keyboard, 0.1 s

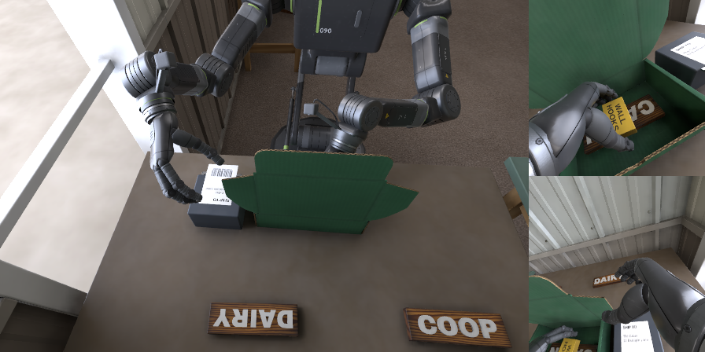R -129 434 294, 72 62 -31, -39 0 -92, 72, tips 15 3 125, 21 90 126, 4 90 125, -13 90 121, -28 92 108. L 82 607 357, -34 94 0, 21 7 97, 90, tips 15 5 124, 21 -99 125, 4 -99 125, -13 -99 122, -28 -97 106. Base. Camera 649, -4 83 56, 100 5 0

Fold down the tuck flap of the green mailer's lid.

L> r7 x1
